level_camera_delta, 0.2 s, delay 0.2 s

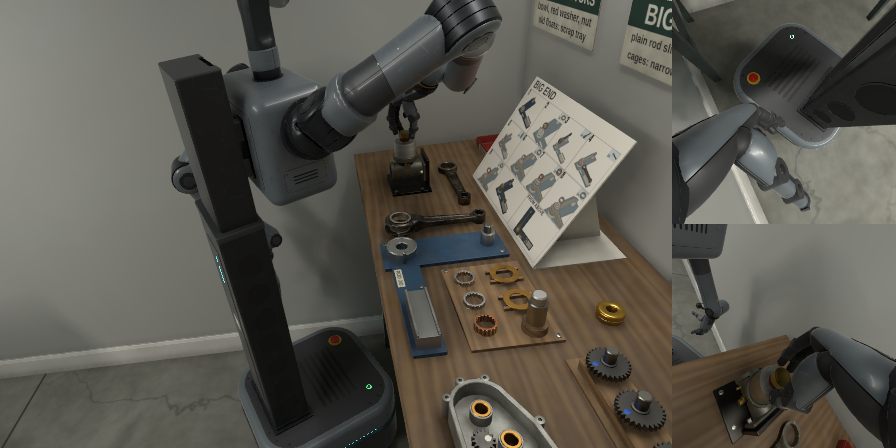R 127 479 1160, 0 100 -1, -57 1 82, 37, tips 17 20 123, 26 73 124, 6 73 124, -13 40 66. L -389 1032 1172, -64 66 -40, -74 -67 8, 96, tips 17 13 122, 29 -106 123, 6 -107 125, -18 -107 121. Base. Camera 1501, -6 54 84, 99 12 0

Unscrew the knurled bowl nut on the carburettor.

R500500501500500500494t500505500i500496500m500494500r500500500 L500500500500500500500 B500500500
